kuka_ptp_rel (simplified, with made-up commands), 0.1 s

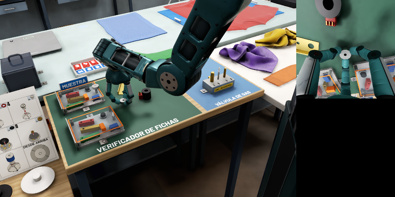R joints 22 18 79 -37 -82 -110, 451 -224 907, 0 0 -100, 3 100 0, 22, tips 0 -20 153, 17 10 152, -16 9 152. Torso joints 822. Base. Camera 105 513 1479, 26 -77 -58, -96 -27 -6

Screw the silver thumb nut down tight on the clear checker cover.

PTP_REL {A1 0.00, A2 0.05, A3 0.08, A4 0.01, A5 -0.12, A6 -0.09}
GRIP(7.3)
SET_torso({t1 -0.9})
